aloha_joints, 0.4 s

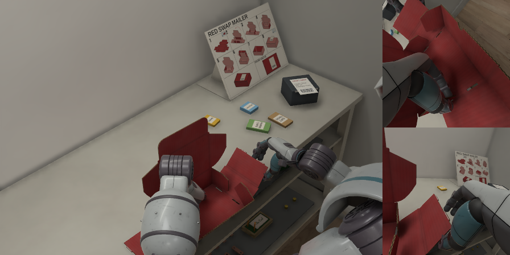R joints 18 14 -12 134 -19 -71 61, 604 -194 78, 48 17 -86, 75 -59 29, 62, tips 18 16 153, 29 98 154, 6 98 154. L joints 63 36 -47 108 53 -80 -47, 670 122 30, 28 30 -91, -3 95 31, 65, tips 18 -34 155, 29 -51 145, 6 -186 130. Torso joints 444. Base. Camera -90 835 1154, 56 -57 -60, -71 -70 0
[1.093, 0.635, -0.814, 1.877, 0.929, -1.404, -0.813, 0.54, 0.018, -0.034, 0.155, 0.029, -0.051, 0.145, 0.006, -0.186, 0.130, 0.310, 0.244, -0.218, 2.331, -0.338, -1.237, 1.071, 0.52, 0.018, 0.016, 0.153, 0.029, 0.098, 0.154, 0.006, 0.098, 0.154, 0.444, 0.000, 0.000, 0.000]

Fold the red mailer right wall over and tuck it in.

[1.123, 0.608, -0.867, 1.851, 0.860, -1.473, -0.783, 0.42, 0.019, -0.046, 0.154, 0.029, -0.042, 0.139, 0.007, -0.176, 0.140, 0.406, 0.425, -0.302, 2.297, 0.040, -1.137, 0.889, 0.49, 0.024, 0.020, 0.154, 0.029, 0.098, 0.154, 0.006, 0.098, 0.154, 0.444, 0.000, 0.000, 0.000]
